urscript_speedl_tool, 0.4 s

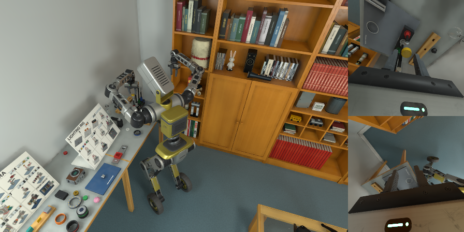R 28 914 1789, 0 100 0, 82 0 -57, 42. L -335 992 1570, 1 99 17, -100 0 7, 42. Base. Camera 1227, 2 62 78, 100 -3 0

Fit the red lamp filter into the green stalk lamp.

speedl(in_tool([0.000, 0.000, 0.000, 0.00, 0.00, 0.00]), a=5) # right
rq_move(157) # right
speedl(in_tool([0.118, -0.114, -0.035, 0.00, 0.37, 0.00]), a=5) # left
rq_move(157) # left
set_base([0.000, 0.000, 0.000])
